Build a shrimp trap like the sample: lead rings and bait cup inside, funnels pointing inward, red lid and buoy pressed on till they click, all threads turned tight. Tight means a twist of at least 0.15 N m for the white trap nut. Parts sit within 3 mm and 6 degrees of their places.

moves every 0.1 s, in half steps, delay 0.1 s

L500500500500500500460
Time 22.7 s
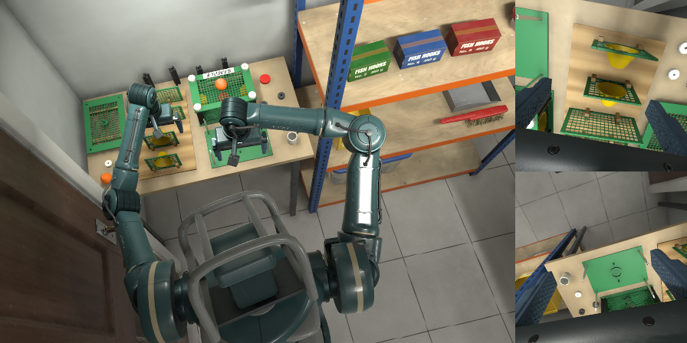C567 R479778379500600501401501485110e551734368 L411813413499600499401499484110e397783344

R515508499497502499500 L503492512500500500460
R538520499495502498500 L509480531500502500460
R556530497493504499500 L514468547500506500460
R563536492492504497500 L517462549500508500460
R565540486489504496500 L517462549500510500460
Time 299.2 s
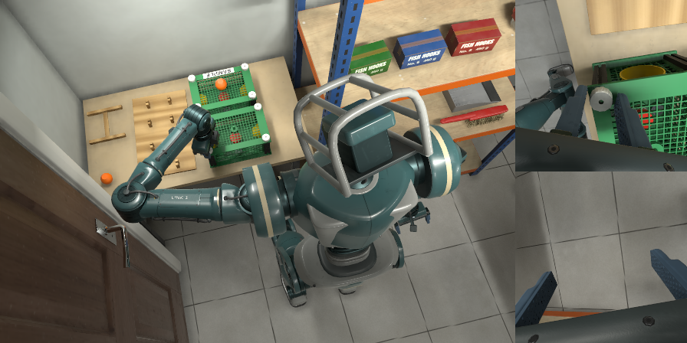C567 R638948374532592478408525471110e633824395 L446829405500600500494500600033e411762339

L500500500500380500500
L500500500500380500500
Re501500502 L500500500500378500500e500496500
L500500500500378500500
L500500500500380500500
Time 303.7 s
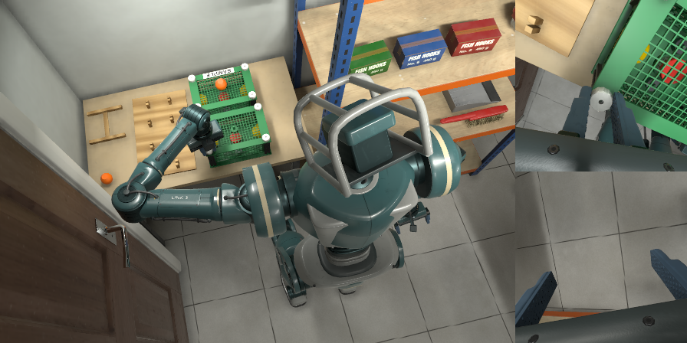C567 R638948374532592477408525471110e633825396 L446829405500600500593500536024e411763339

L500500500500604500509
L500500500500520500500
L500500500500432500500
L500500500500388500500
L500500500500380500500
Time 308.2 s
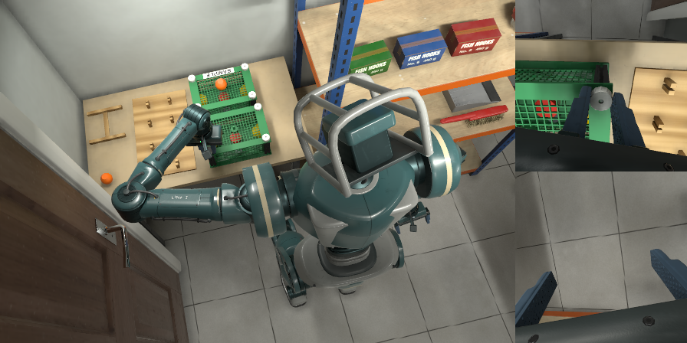C567 R638948374532592477408525471110e633825395 L446829405500600499402500520024e411763339

L500502500502620499500
L500500500500620500500e498496501
L500500500501620502500
L500500500501620502500
L500500500500620500500
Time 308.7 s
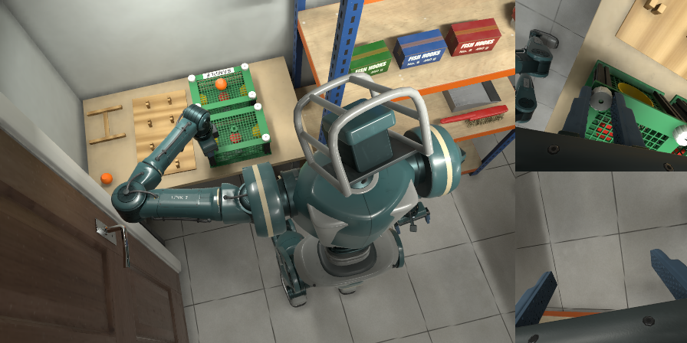C567 R638948374532592477408525471110e633824395 L446829405500600500475500597024e411762339

L500500500500620500500
L500500500500620500500
Re501500502 L500500500500620500500e500494500
L500500500500622500500
L500500500502622499500
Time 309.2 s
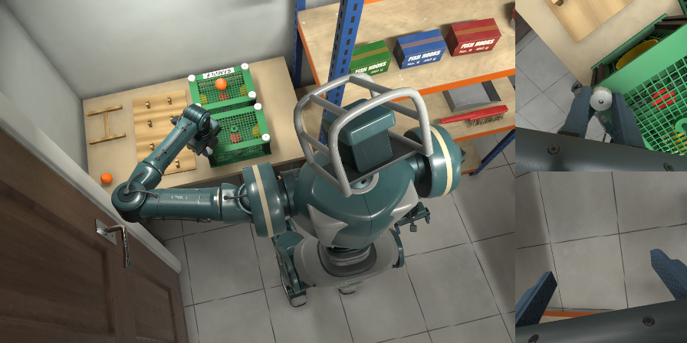C567 R638948374532592477408525471110e633825395 L446829405500600499576500565024e411762339

L500500500502620499500
L500500500500620500500
L500500500500604500510
L500500500500522500509
Re501500502 L500500500500432500500e500494500
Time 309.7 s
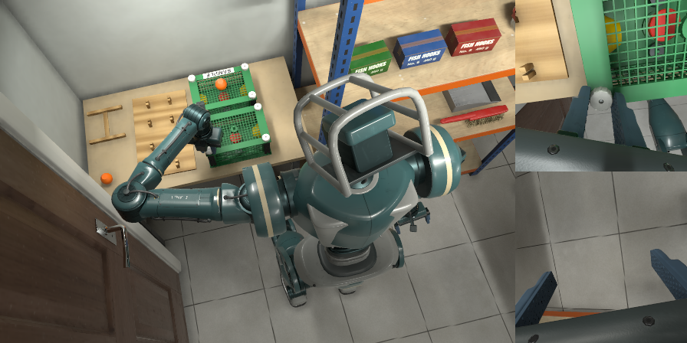C567 R638948374532592477408525471110e633825396 L446829405500600499599500489034e411763339

L500500500500388500500
L500500500500380500500
L500502500500380500500
L500500500500380500500
L500500500500380500500
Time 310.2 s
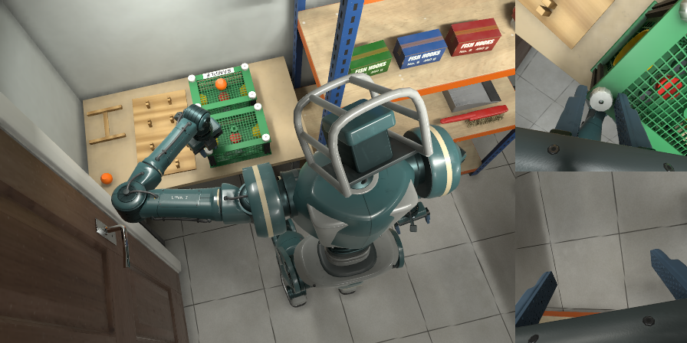C567 R638948374532592477408525471110e633825396 L446829405500600500557500582033e411763339

L500500500500380500500
L500500500500380500500e498496501
L500500500500380500500
L500500500500380500500
L500500500499378498500
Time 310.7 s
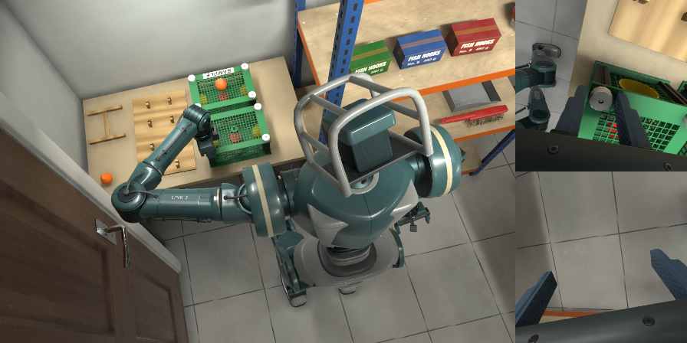C567 R638948374532592477408525471110e633824396 L446829405500600500451500587033e411763339

L500500500499380498500
L500500500500380500500
Re501500502 L500500500500380500500e501494502
L500498500500380500500
L500498500499380498500
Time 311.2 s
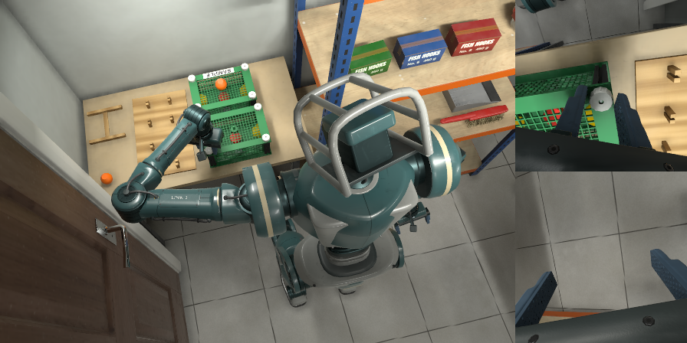C567 R638948374532592477408525471110e633825396 L446829405500600500400500494033e411762339

L500502500499380498500
L500500500500378500500
L500500500500380500500
L500500500500380500500
L500500500500380500500
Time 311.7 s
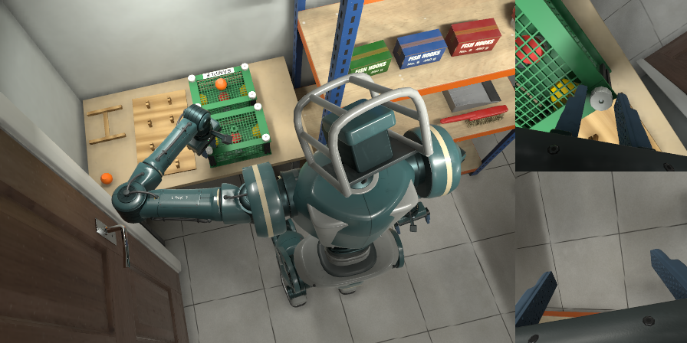C567 R638948374532592477408525471110e633825396 L446829405500600500461500408033e411763339

Re501500502 L500500500500380500500e500494500
L500500500499380498500
L500498500499380498500
L500500500500388500500
L500500500500428500500
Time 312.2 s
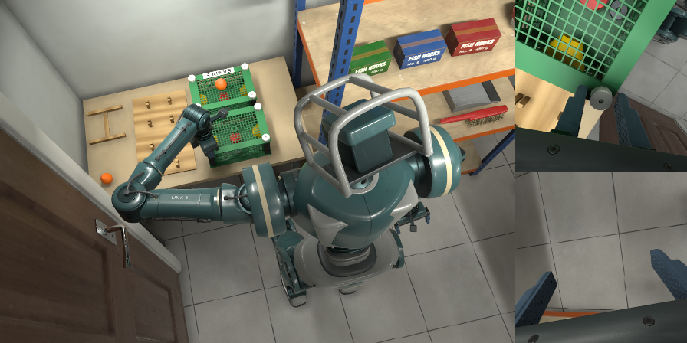C567 R638948374532592477408525471110e633825396 L446829405500600500564500423033e411763339

L500500500500474500500
hold
hold
L500500500500550500488
L500500500500600500500
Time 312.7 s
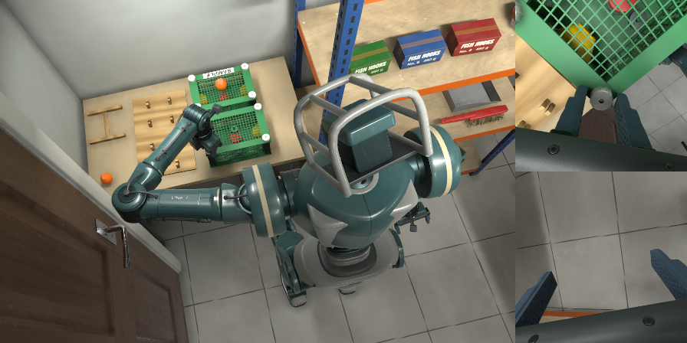C567 R638948374532592477408525471110e633825396 L446829405500600500562500422030e411763339

L500500500500618500500
L500500500500620500500e498496501
L500500500500620500500
L500500500502620499500
L500500500502620499500
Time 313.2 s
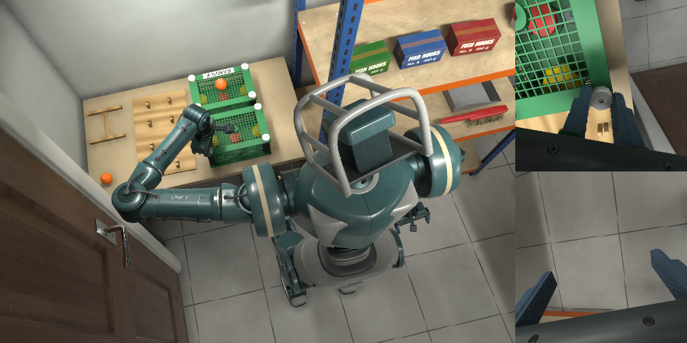C567 R638948374532592477408525471110e633825396 L446829405500600500458500409024e411763339

L500500500501622502500
Re501500502 L500500500501620502500e501494502
L500500500500620500500
L500500500500620500500
L500500500500622500500
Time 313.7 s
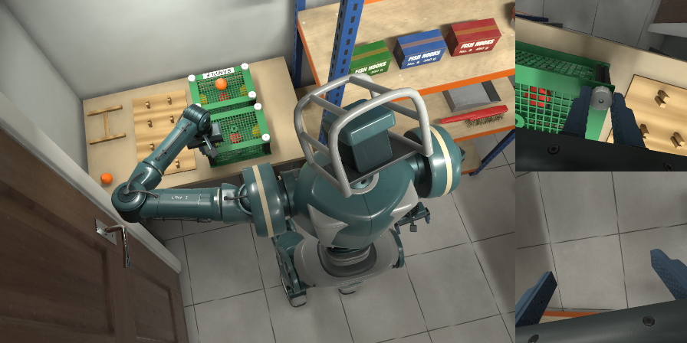C567 R638948374532592477408525471110e633825396 L446829405500600500400500498024e411762339

L500500500500620500500
L500500500500620500500
L500500500500620500500
L500500500500622500500e497496499
Re505500497 L500500500500620500500
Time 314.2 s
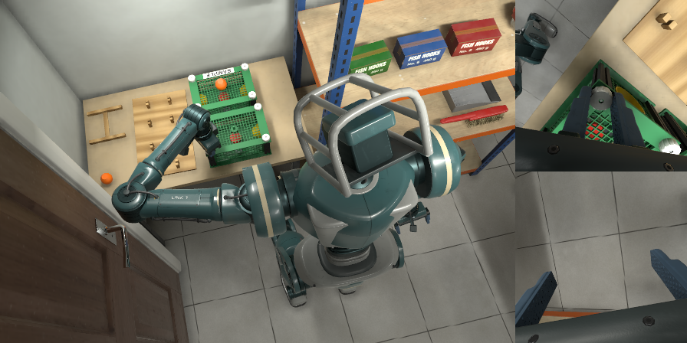C567 R638948374532592478408525471110e633824396 L446829405500600499455501589024e411763339

L500500500500620500500
L500500500502620499500e497498499
L500500500502622499500
L500500500501622502500
L500500500501620502500
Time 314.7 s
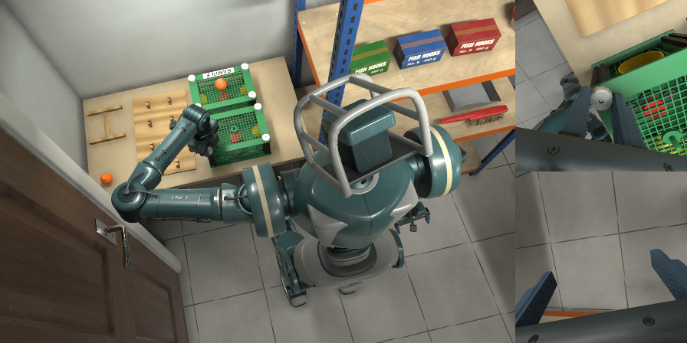C567 R638948374532592477408525471110e633825396 L446829405500600500560500580024e411762339

L500500500500620500500
Re501500502 L500500500500620500500e500494500
L500500500500620500500
L500500500500606500509
L500500500500524500500
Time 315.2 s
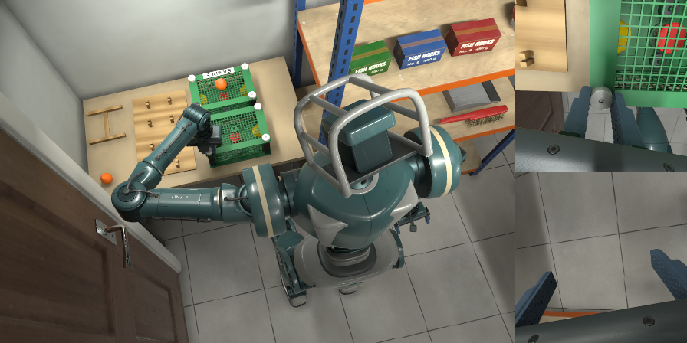C567 R638948374532592477408525471110e634825396 L446829405500600499599500485029e411762339

L500500500500438500500
L500500500500396500500
L500500500500388500500
L500500500500386500500
L500500500500388500500e498496501
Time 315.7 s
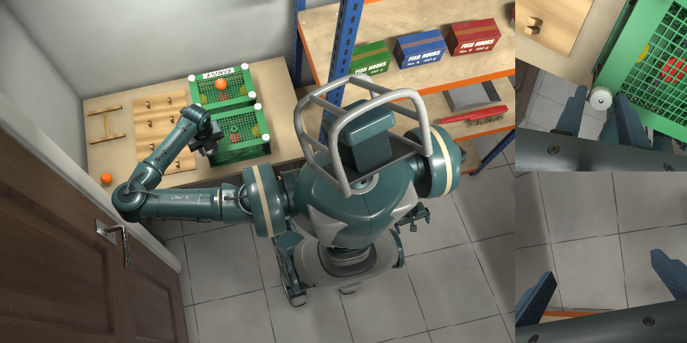C567 R638948374532592477408525471110e634825396 L446829405500600500578500563033e411763339

L500500500500388500500
L500500500500388500500
L500502500500386500500
L500500500500386500500
L500500500500388500500
